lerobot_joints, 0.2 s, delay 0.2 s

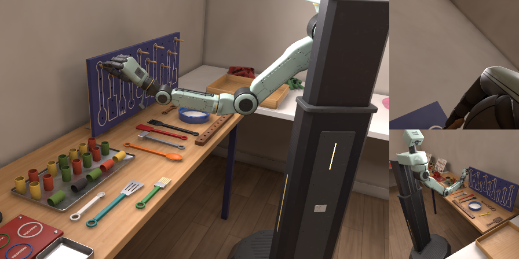R joints -80 35 61 -6 28 -31, 224 834 332, 48 88 5, -46 20 86, 0, tips 20 45 148, 23 67 150, 8 54 76, -14 52 67. Torso joints 638. Base. Camera -1281 648 744, 90 -11 -42, -10 -99 5
{"j1.pos": -79.9, "j2.pos": 35.4, "j3.pos": 61.0, "j4.pos": -5.5, "j5.pos": 27.8, "j6.pos": -30.8, "grip.pos": 0, "thumb_x.pos": 20.3, "thumb_y.pos": 44.8, "thumb_z.pos": 147.9, "index_x.pos": 22.6, "index_y.pos": 66.9, "index_z.pos": 150.4, "middle_x.pos": 8.1, "middle_y.pos": 54.2, "middle_z.pos": 76.1, "ring_x.pos": -13.5, "ring_y.pos": 51.7, "ring_z.pos": 67.5, "t1.pos": 637.7, "forward.pos": 0.0, "left.pos": 0.0, "turn_left.pos": 0.0}

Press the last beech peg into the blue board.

{"j1.pos": -79.3, "j2.pos": 38.9, "j3.pos": 54.5, "j4.pos": -5.9, "j5.pos": 30.7, "j6.pos": -30.2, "grip.pos": 0, "thumb_x.pos": 22.5, "thumb_y.pos": 56.7, "thumb_z.pos": 144.1, "index_x.pos": 24.7, "index_y.pos": 51.7, "index_z.pos": 144.7, "middle_x.pos": 8.1, "middle_y.pos": 53.3, "middle_z.pos": 76.7, "ring_x.pos": -13.5, "ring_y.pos": 50.8, "ring_z.pos": 68.0, "t1.pos": 637.7, "forward.pos": 0.1, "left.pos": 0.0, "turn_left.pos": 0.0}
